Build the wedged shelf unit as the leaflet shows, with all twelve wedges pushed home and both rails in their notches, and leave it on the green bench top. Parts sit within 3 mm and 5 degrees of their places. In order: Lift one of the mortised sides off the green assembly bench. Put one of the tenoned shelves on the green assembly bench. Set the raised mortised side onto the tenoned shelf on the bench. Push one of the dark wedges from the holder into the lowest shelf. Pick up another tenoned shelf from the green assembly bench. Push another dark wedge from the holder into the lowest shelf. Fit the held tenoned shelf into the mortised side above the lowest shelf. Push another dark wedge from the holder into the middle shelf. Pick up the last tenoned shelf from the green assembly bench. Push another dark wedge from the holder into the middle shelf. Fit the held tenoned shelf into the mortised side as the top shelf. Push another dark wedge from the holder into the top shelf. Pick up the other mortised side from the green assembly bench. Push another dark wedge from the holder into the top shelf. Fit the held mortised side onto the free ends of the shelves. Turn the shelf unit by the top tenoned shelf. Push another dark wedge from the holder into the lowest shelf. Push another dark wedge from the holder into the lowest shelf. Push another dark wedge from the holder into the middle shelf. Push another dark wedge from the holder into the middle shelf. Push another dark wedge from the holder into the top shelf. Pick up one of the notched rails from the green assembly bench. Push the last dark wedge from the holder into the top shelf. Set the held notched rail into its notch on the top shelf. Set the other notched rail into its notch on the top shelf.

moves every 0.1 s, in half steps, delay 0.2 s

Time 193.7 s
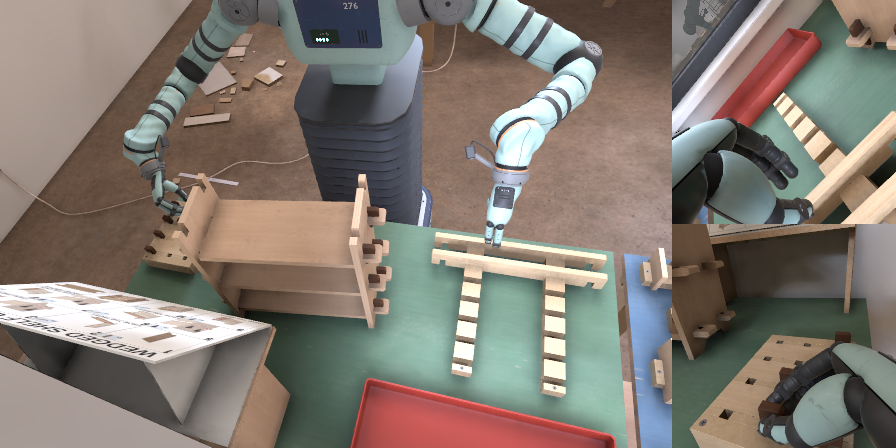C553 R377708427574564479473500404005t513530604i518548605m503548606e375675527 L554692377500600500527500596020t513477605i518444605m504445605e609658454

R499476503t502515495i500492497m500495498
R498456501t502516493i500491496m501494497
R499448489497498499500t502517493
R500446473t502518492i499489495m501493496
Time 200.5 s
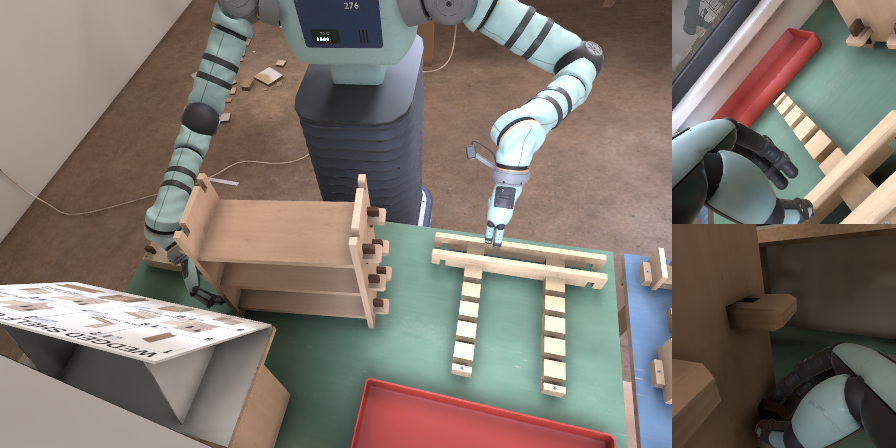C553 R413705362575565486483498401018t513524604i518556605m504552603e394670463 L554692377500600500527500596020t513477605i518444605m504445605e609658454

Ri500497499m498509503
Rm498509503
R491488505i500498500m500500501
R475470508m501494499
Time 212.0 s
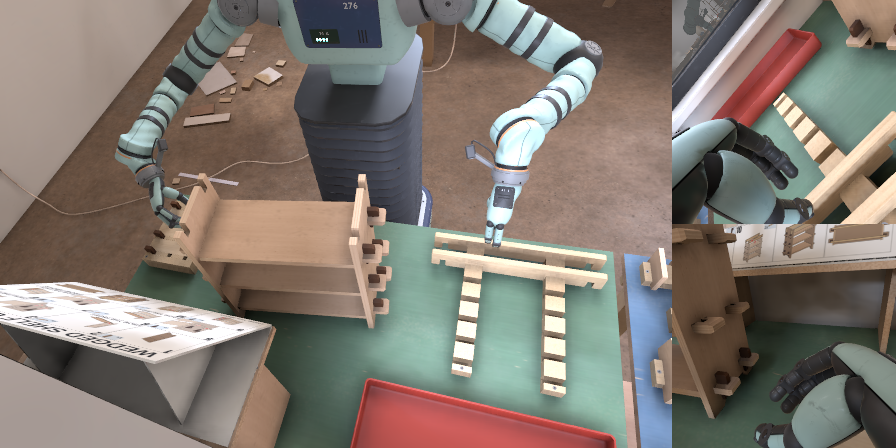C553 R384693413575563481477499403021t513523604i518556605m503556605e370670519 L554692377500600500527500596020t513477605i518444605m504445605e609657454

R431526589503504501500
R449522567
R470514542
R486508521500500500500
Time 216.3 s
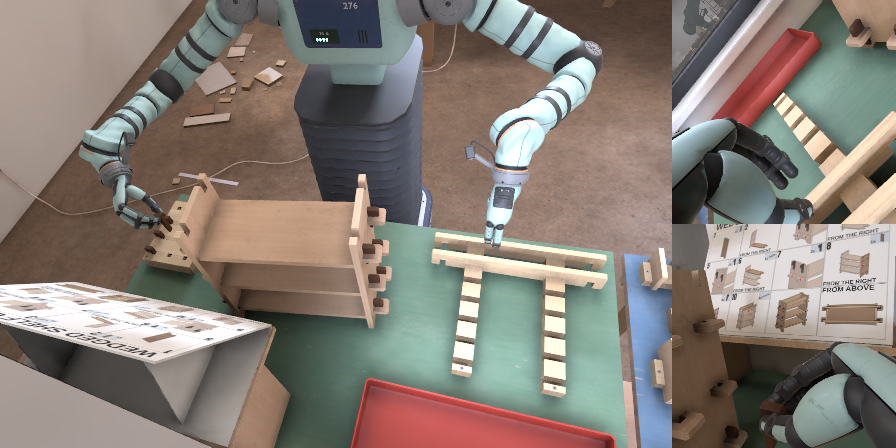C553 R387668385576559474479483404004t513531604i517547605m503547604e370664489 L554692376500600500527499596020t513477605i518444605m504445605e609657454

R579488417487496500500t502520492i499486494m501493497
R576506439487498502500t502519493i498487495
R569522463491498500500t502517494i499488495
R547524483t502515494i500489495m500494497
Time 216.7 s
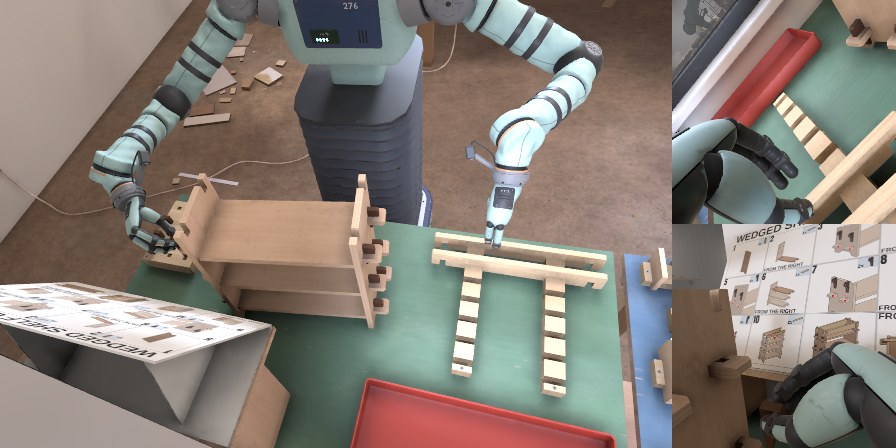C553 R404665367577556471483475405003t512531604i517547605m504547605e379664473 L554693376500600501527499596020t513477605i518444605m504445605e609657455

R529518494t502514495i500491496m500495498
R516510501498500501500t502512496i500492497m500496498
R507504501t502511496i500492497
hold
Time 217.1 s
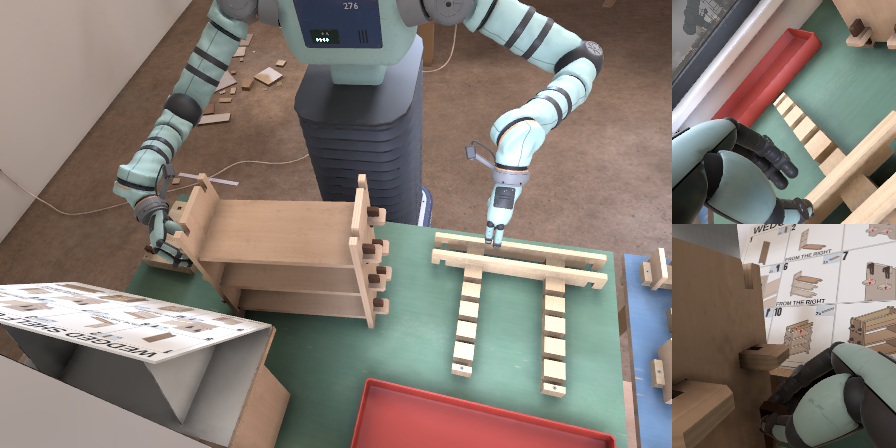C553 R412670364578556471484473405004t512531604i517547605m504547605e383668471 L554692377500600500527500596020t513477605i518444605m504445605e609657455

Ri500492497
hold
Rt501513496i500491497
Rt501514495m500495498
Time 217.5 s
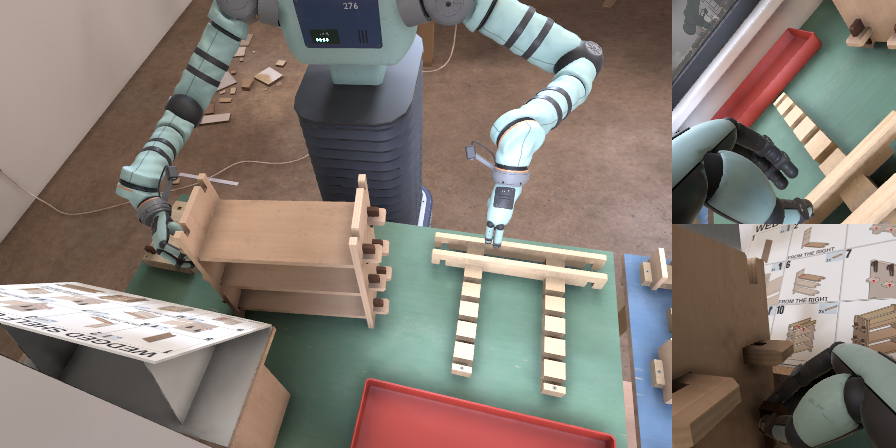C553 R412670364578556471484473405004t513530604i518547605m504547605e384668470 L554692376500600500527499596020t513477605i518444605m504445605e609657455

hold
Rt502513496
R498496505t502512496i498492497m500495498
Rt502511496i499493497m500496498
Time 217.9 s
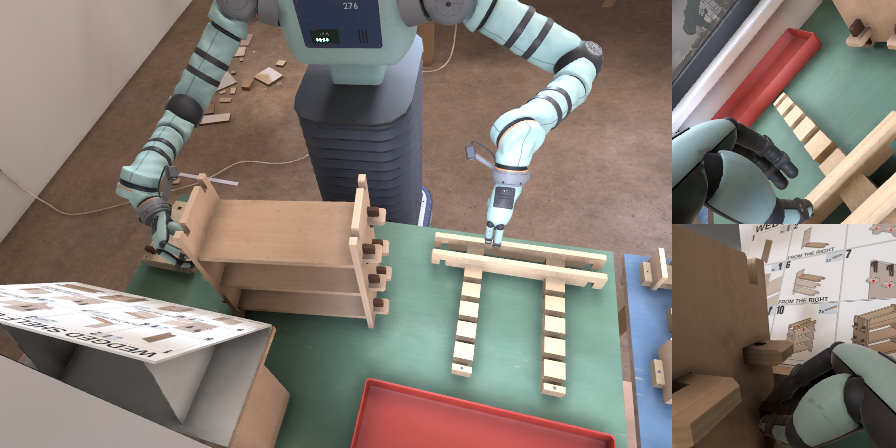C553 R412670364578556471484473405004t513530604i519547605m503547605e384668470 L554692376500600500527499596020t513477605i518444605m504445605e609657455

Rt501510497
Rt501509497i500494497
Ri499494498
R501500502495500498500t501510497
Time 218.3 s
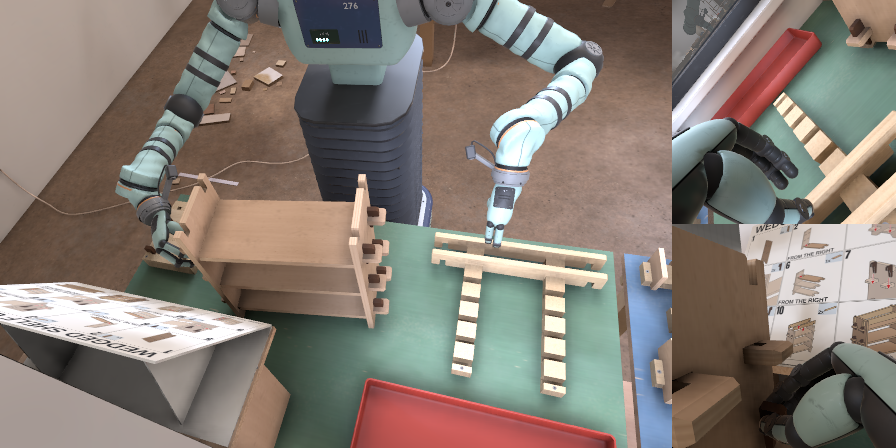C553 R412670364578556471484473405004t513530604i518547605m503547605e383668471 L554692376500600500527499596020t513477605i518444605m504445605e609657455

R504506500484502495500t502512496i499492497
R504508500481502494500
R503504501
R501502502t501511496i500493497
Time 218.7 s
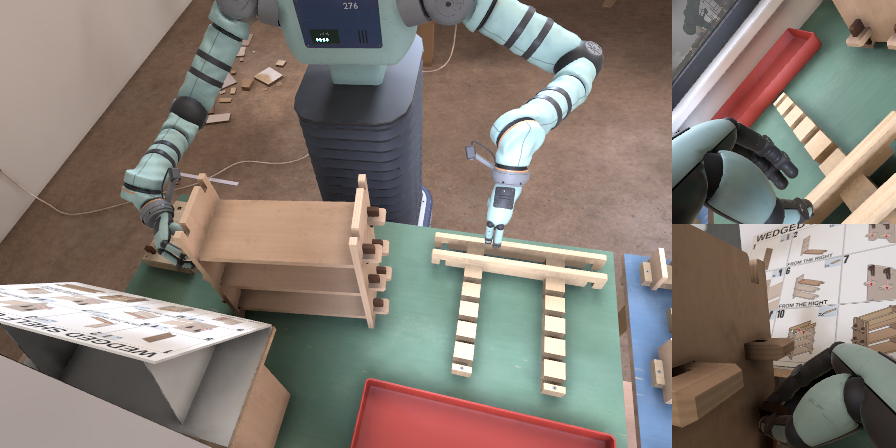C553 R412671364579551465482465408004t513530604i518547605m503547605e387672472 L554692376500600500527499596020t513477605i518444605m504445605e609657455

R500502504
R498502505506500499500
R500498504516498496500t502513496i499492497m501496498
R499496503525498496500t502514495i499491497m501495498
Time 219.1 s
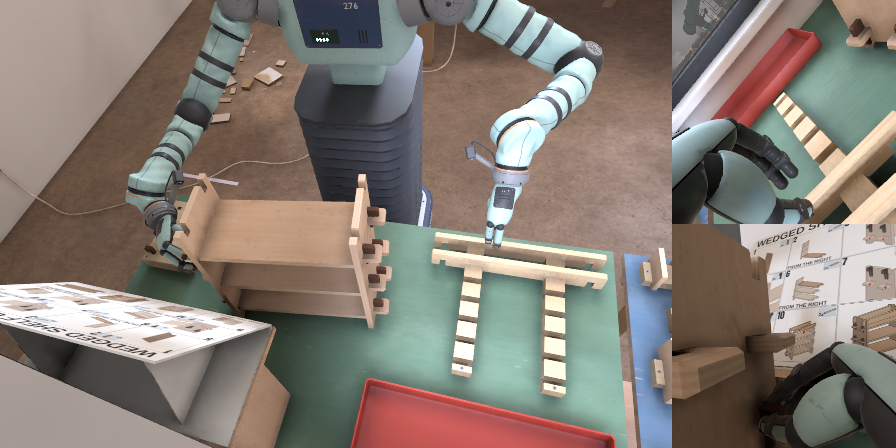C553 R412672364579550466482466408004t513530604i518547605m503547605e387672472 L554692376500600500527499596020t513477605i518444605m504445605e609657455

R498496501529496496500t502515495
R500498500527496495500
R499498498521498496500t502514495
R497498495513500498500t502513495i499493497
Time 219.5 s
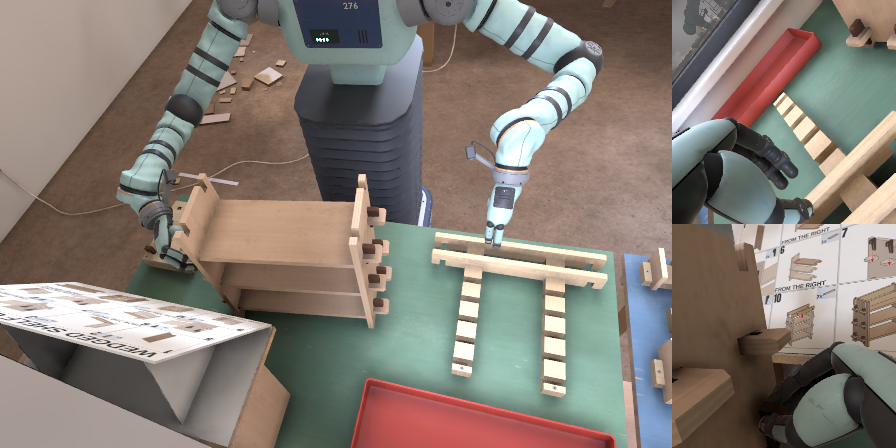C553 R413673364582553478483486402004t512530604i518547605m504548605e383666469 L554692376500600500527499596020t513477605i518444605m504445605e609657455

R498502492t502512496i499494498m500495498
R499500494t502511497
R499498498i499494498m500496498
Rt502510497
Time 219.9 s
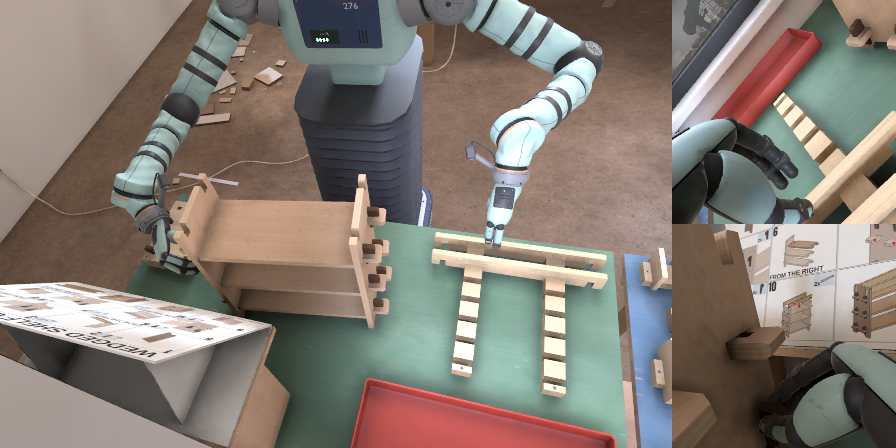C553 R412673362582554481483491402004t512530604i518547605m504547605e384664466 L554692376500600500527500596020t513477605i518444605m504445605e609657455

Rt502509497i500494498m500497498
Rt501507497i500495498
R501504502499500503500t501506498i500496498m500498499
R503514501501500506500t501507498
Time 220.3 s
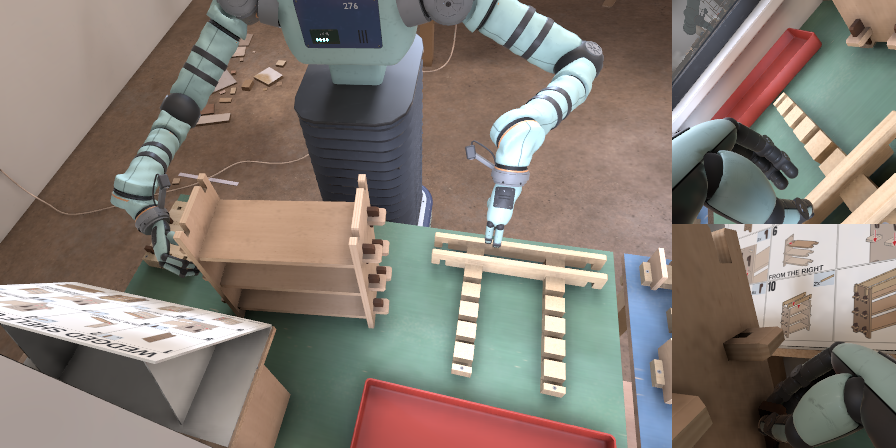C553 R412673362582554481483491402005t513530604i518547605m504547605e384664466 L554692376500600500527499596020t513477605i518444605m504445605e609657455

R503522501502500508500t501511497i499493498m500496499
R502524499502498508500t502517494i499490496m500495498
R504522500502498508500i499489495m500494497
R503520501502500508500t502514494i499490496m500495497
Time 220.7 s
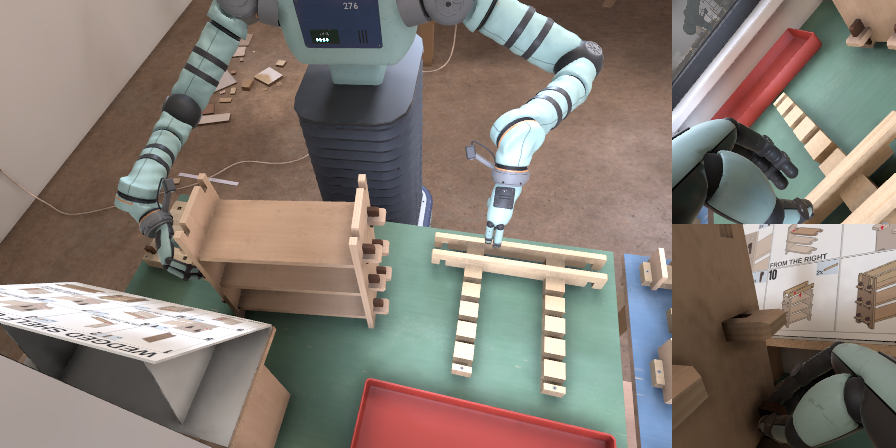C553 R413678362579558482484491402004t513531604i518547605m504547605e385664465 L554692377500600500527500596020t513477605i518444605m504445605e609657455

R501518502t501507497i500495498m500498499
Rt499500500i500500501m500500501
R500514500t500499500i500501500m500501501
R500512500t500499500i500502500m499502501
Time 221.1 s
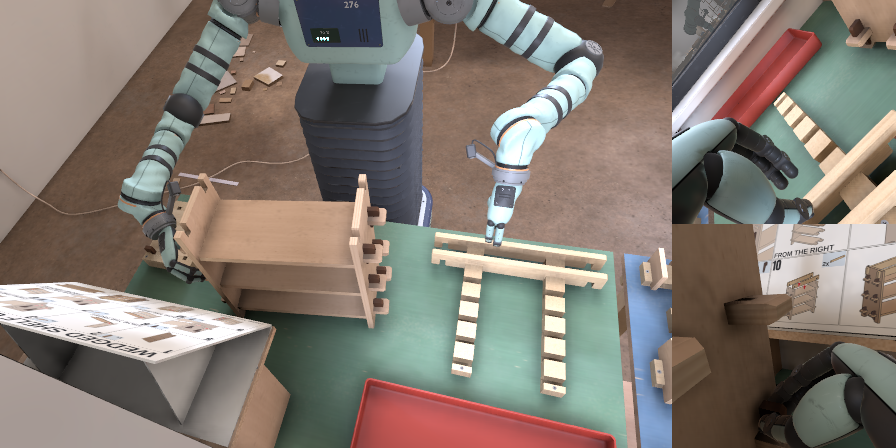C553 R413679362578560482484491402005t513529604i518547605m505547604e386664465 L554692377500600500527500596020t513477605i518444605m504445605e609657454

R500508500t500499500i500504500m499503501
R501504502t500499500i500505501m499505502
R498502501t500495500i500510501m499510502
R496498502t500495500i501511501m499511502
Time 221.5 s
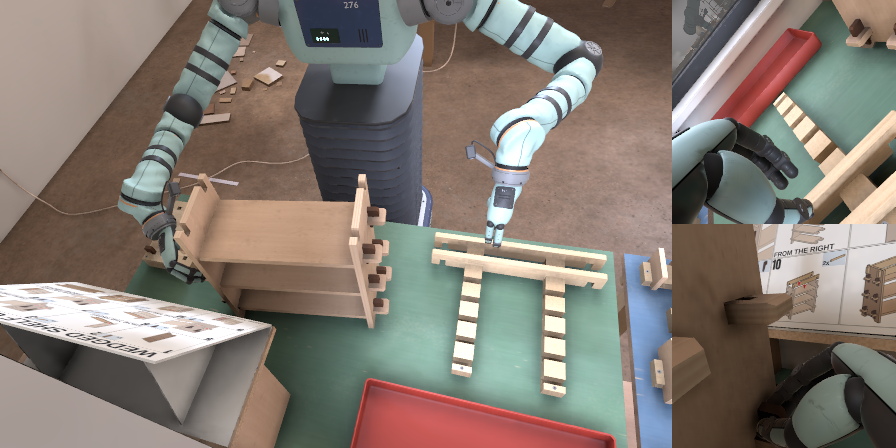C553 R413679361577561482485491402008t513527605i517548605m505548604e386664465 L554692377500600500527500596020t513477605i518444605m504445605e609658454

R496496502t500497500i501510501m499512503
Ri501503500m498510502
R499496503i500498500m499504501
Rm500498500
